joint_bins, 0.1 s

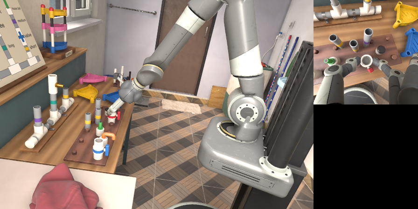R joints -6 16 -8 135 -33 -8 120, 589 -3 73, 57 2 -82, 10 -99 4, 29, tips 0 -25 176, 30 125 157, 0 27 178, -30 125 157. Torso joints 646. Base. Camera 122 792 544, 29 -86 -42, -91 -38 15

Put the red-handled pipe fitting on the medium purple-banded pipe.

129 127 129 128 127 129 128 19 128 136 124 128 125 130 128 116 122 128 125 130 128 128 128 128
